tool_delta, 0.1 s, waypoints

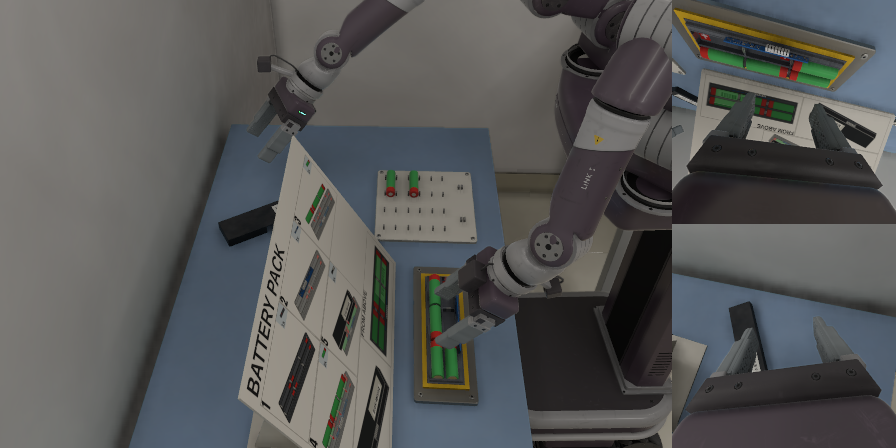R -174 779 1026, -65 73 -23, -33 0 94, 78. L 135 803 617, -57 81 11, -8 7 -99, 77. Camera 896, -3 70 71, 100 4 0

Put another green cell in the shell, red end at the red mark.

R500500501501499499500 L487436507490489438500
